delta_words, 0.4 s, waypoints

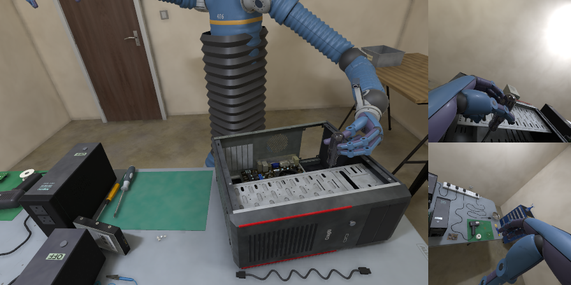R -557 -28 947, 0 100 1, -76 0 -65, 116, tips 15 -27 139, 23 111 142, 6 111 142, -11 112 137. L 285 360 494, -92 25 -30, -28 9 95, 29, tips 16 -22 145, 24 -66 142, 6 -65 141, -9 -36 58. Camera 598, -5 55 83, 100 9 0

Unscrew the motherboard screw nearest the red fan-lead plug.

R away 1 tipaway 0 L left 2 down 4 away 2 ccw 6 tipright 1 close 15t499482500i498513495m500511496r500500500
